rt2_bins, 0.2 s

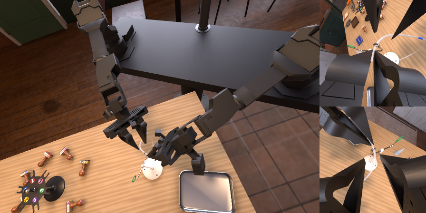R 571 -46 1010, 53 49 -69, 85 -32 43, 30. L 594 2 1003, 52 -65 -56, -71 4 -71, 3. Camera 615 123 1495, -35 -28 -90, -33 93 -16

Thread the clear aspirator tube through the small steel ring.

0 116 122 138 128 127 128 140 129 136 126 128 128 128 255
